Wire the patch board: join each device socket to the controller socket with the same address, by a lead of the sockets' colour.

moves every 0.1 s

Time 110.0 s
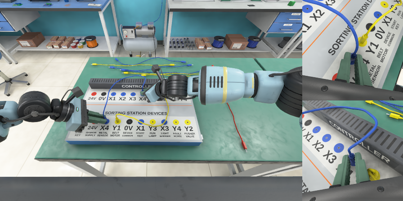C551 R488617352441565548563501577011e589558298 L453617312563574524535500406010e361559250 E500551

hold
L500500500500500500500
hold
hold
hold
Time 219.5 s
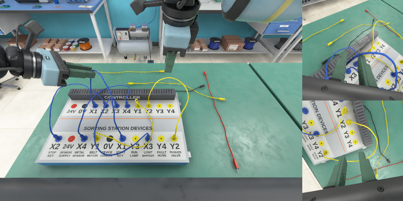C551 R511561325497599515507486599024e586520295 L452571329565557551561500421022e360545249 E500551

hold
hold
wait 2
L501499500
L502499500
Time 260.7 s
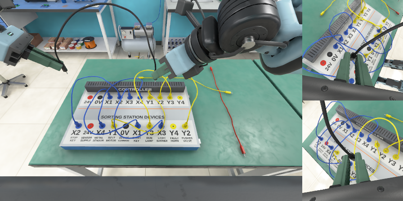C551 R502563319443575534563512577011e609535289 L431565328567572516535488407012e361538251 E500551

R476503492 L502514507
R466504488 L503520510
R459507486501500500500 L504526512501500499500
R458510485e460495517 L505530514
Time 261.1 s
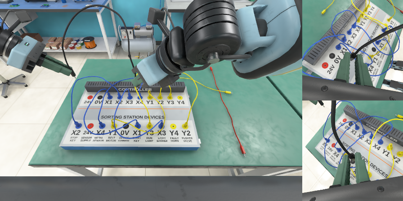C551 R486566313444575534563512577011e596534295 L432574333568572516535488407012e362540254 E500551

R461517486 L506532514
R467525488501501500500 L506531514501500500500
R478534492 L505531515
R489540496 L505532514e507507512
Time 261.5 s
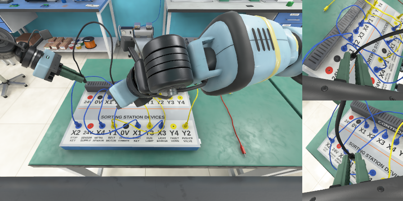C551 R474578308444575536564511576011e582537300 L435588339568571517535489407012e365545259 E500551

R497543498 L505533513501500500500e508508513
R500542499 L505532513e508510512
R501543499 L504532511
R500543500e500527500 L503531509
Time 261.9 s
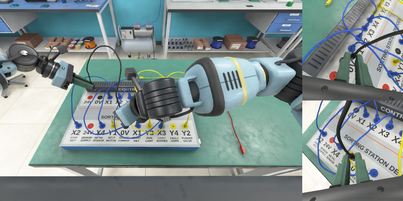C551 R474595308444575536564511576011e581549301 L437601344568571517535489407012e368549265 E500551

R500542500e500525499 L502528506
R500538499 L501524503
R501528499 L500516501501499499500
R501518499 L500510500
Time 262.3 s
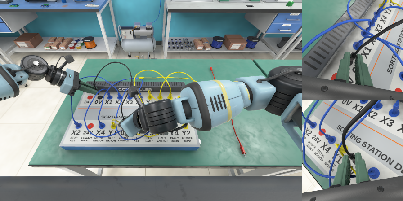C551 R474611308444575536564511576011e580560300 L437612346569570518535490407012e370554267 E500551

R500509500 L500504499500500500500
hold
hold
hold
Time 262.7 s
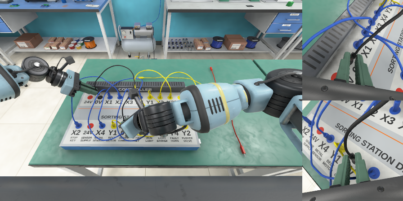C551 R474613308444575536564511576011e580562300 L437612346568571518535490407012e370554267 E500551

hold
hold
L500500501
hold
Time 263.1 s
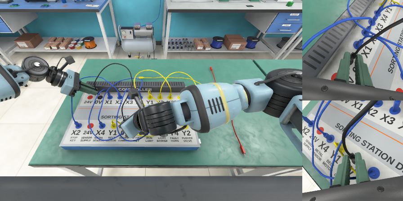C551 R474613308444575536564511576011e580561300 L437612346568571518535490407012e370554267 E500551

hold
hold
hold
R500502501499499500500 L500503500500500502500
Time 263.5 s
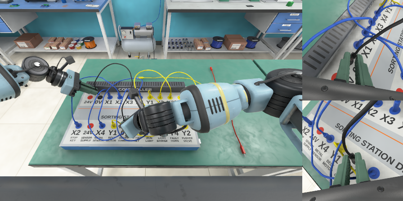C551 R474613308444575536564511576011e580561300 L437612346568571518535490407012e370554267 E500551

R500504501 L500505500501501504500
R500506501 L501505500
R500506500 L501505500
R500506500 L500506499
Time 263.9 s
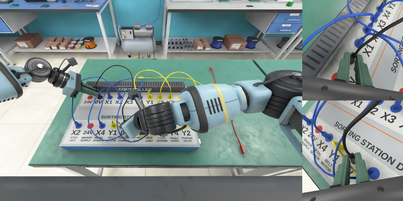C551 R474615308444575535563511577011e580562300 L437615346566573518535492407011e370554268 E500551

R500508500501500499500 L500507499501499501500
R501511500501500497500 L500509499501499502500
R501514500501500496500 L500513498501500502500
R502518501501500495500e492502501 L499517498500501503500
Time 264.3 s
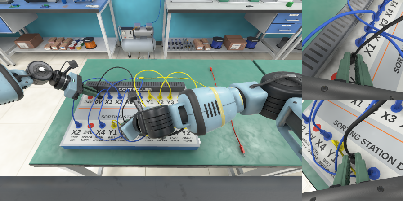C551 R473616309445575538563507577011e579564301 L437617346565573522536496407011e370555268 E500551

R502519501500501494500 L499520497500501504500
R502522501499501494500 L499523496499500504500
R502525501498500494500 L499526496498500504500
R503526501497500494500 L499528495
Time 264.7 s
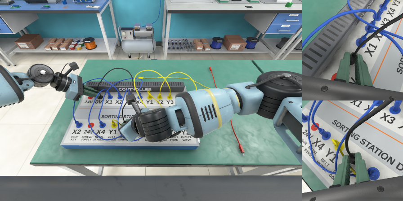C550 R473618310448574542564501577012e576564302 L437618348564572526537500407012e369556268 E500551

R503527501496501494500 L498529495496501505500
R502525501
R502523501495500495500 L498529495
hold
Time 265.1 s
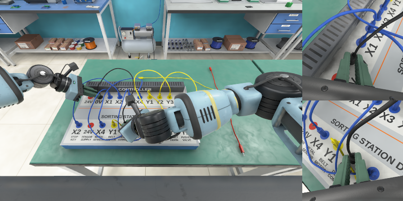C550 R473618310448574543564500577011e576564302 L437618347564572527537502407012e369556267 E500551

hold
hold
hold
hold
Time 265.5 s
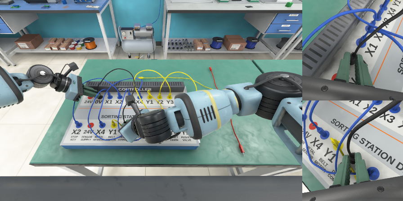C550 R473618310448574543564500577011e576564302 L437617347564572527537501407011e369556267 E500551

hold
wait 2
R502520501494500497500 L498525495493501504500
R501517501493500499500 L498521496492502503500
R501513501493500500500 L499515498492502502500
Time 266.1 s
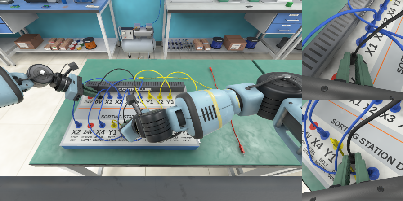C550 R473618309447574541564502577011e577564301 L437617347565572525537500407012e369556267 E500551

R500508501493500502500 L499509499493501500500
R500505501494500503500 L499505499494501500500
R500503501495500503500 L499502499496500500500
L499502499
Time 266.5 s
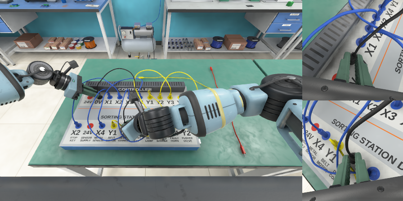C551 R473617308444575536563510577011e580565299 L437617346566572520535493407011e370556267 E500551

hold
hold
hold
hold
hold
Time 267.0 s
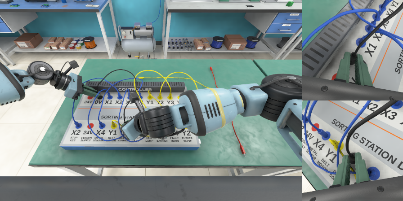C551 R474618308444575536564510577011e580565299 L438617346566573520536493407011e371556267 E500551

L499506498499501501500
L499510497500501502500
L499515496500500503500e500499500
L499519495500500504500
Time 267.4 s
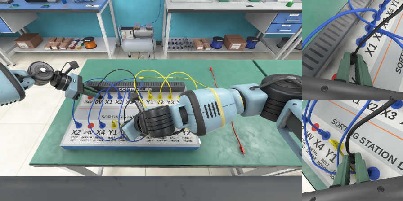C551 R474618309444575536564511576011e580565300 L438618347565573521536495407011e370556268 E500551

L498523494
L498526494498501505500
L498528494
L498529493
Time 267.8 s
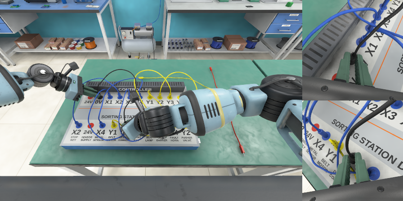C551 R473618309444575536564511576011e580565300 L437618347565572524536499407012e369556267 E500551

L499529493495500505500
L500525493495501505500
hold
hold
